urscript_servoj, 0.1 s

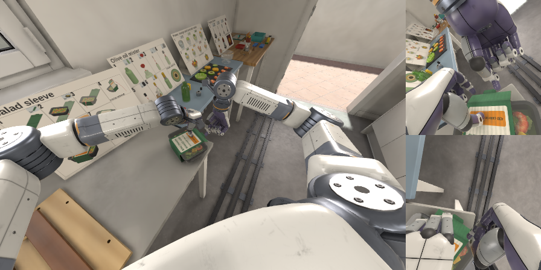R joints 58 53 -53 113 81 -102 130, 468 -200 863, -14 66 -73, 16 -72 -68, 0, tips 21 44 80, 17 47 124, 6 44 74, -10 40 66, -22 39 59. L joints 85 8 -93 93 59 -53 41, 516 -164 855, 4 -5 -100, -60 80 -7, 26, tips 14 -18 124, 16 -73 126, 7 -43 74, -10 -40 66, -21 -39 59. Torso joints 596. Base. Camera 120 -31 1304, 60 -26 -76, -40 -92 0
servoj([1.0145, 0.9323, -0.9308, 1.9727, 1.4157, -1.7847, 2.2773]) # right
rq_move(255) # right
set_thumb([0.021, 0.044, 0.080]) # right
set_index([0.017, 0.047, 0.124]) # right
set_middle([0.006, 0.044, 0.074]) # right
set_ring([-0.010, 0.040, 0.066]) # right
set_little([-0.022, 0.039, 0.059]) # right
servoj([1.4789, 0.1448, -1.6251, 1.6146, 1.0337, -0.9237, 0.7157]) # left
rq_move(187) # left
set_thumb([0.014, -0.018, 0.124]) # left
set_index([0.016, -0.073, 0.126]) # left
set_middle([0.007, -0.043, 0.074]) # left
set_ring([-0.010, -0.040, 0.066]) # left
set_little([-0.021, -0.039, 0.059]) # left
set_torso([0.596])
set_base([0.000, 0.000, 0.0000])

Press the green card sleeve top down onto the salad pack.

servoj([1.0127, 0.8954, -0.9464, 1.9871, 1.3997, -1.7846, 2.3224]) # right
set_middle([0.006, 0.044, 0.075]) # right
servoj([1.4683, 0.1496, -1.6317, 1.6173, 1.0151, -0.9163, 0.7260]) # left
rq_move(176) # left
set_thumb([0.015, -0.014, 0.125]) # left
set_base([0.000, 0.000, -0.0004])
